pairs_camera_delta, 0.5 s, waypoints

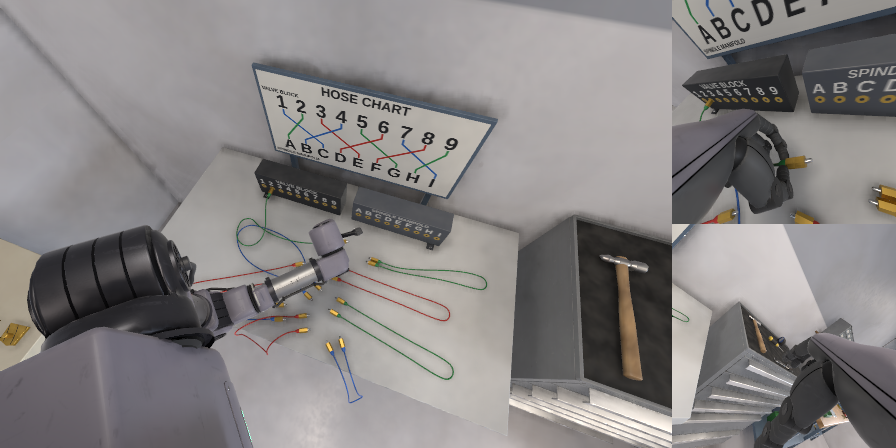R 364 477 427, 50 33 80, 67 -73 -12, 96, tips 15 -12 123, 26 105 124, 5 106 125, -16 106 122, -40 102 103. L 4 61 911, 25 56 79, 32 72 -61, 0, tips 14 -35 108, 21 -54 109, 5 -45 62, -12 -43 56, -28 -41 51. Base. Head 62 62. Camera 896, 0 -47 -88

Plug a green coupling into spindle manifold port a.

R: position x=+0 y=+0 z=+0 rotation rx=+0.1 ry=-0.1 rz=+0.0 thumb thumb_x=+0 thumb_y=+0 thumb_z=+0 index index_x=+0 index_y=+0 index_z=+0 middle middle_x=+0 middle_y=+0 middle_z=+0 ring ring_x=+0 ring_y=+0 ring_z=+0 little little_x=+0 little_y=+0 little_z=+0 | L: position x=+15 y=+14 z=-7 rotation rx=-7.5 ry=-18.4 rz=-35.3 thumb thumb_x=+4 thumb_y=-14 thumb_z=-7 index index_x=-1 index_y=+13 index_z=-8 middle middle_x=+0 middle_y=+0 middle_z=+1 ring ring_x=+0 ring_y=+0 ring_z=+0 little little_x=+0 little_y=+0 little_z=+0 | base forward=+0 left=+0 turn_left=+0.0 | head pan=-0.4 tilt=+0.0
